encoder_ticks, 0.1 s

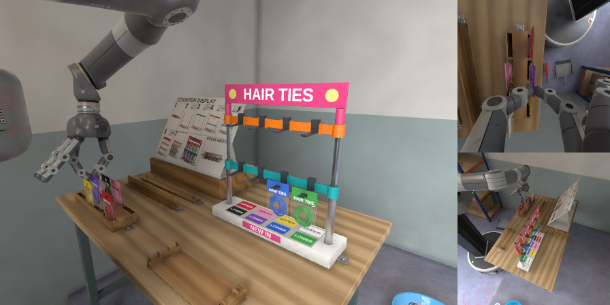R joints 20 81 69 95 -99 86 -107, 541 238 132, -16 -1 -99, -87 47 13, 0, tips 0 -11 176, 30 118 163, 0 9 178, -30 118 163. Torso joints 868. Base. Camera -41 -343 375, 93 26 -25, 26 -96 -1
2277,2970,2834,3133,927,3022,825,0,0,-11,176,30,118,163,0,9,178,-30,118,163,868,0,0,2048

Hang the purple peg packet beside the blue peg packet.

2286,2927,2862,3145,956,3053,808,0,0,-2,171,30,110,169,0,-8,170,-30,110,169,868,0,0,2048
